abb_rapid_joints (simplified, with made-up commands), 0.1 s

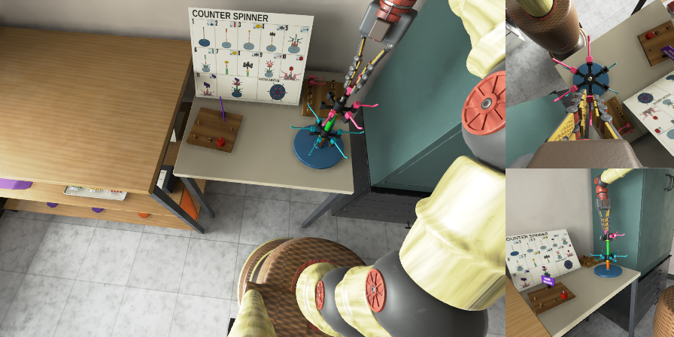R joints -4 6 20 77 4 88 -154, 550 56 275, -19 6 -98, 38 92 -2, 12. Torso joints 3. Base. Camera 35 206 731, 41 10 -91, 24 -97 0
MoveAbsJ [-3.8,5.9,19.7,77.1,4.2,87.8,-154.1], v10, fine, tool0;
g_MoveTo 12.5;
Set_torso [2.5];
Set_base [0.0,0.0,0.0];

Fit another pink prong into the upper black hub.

MoveAbsJ [-3.6,6.0,20.1,77.4,4.7,87.3,-154.2], v40, fine, tool0;
g_MoveTo 0.0;
Set_base [0.2,0.0,0.0];
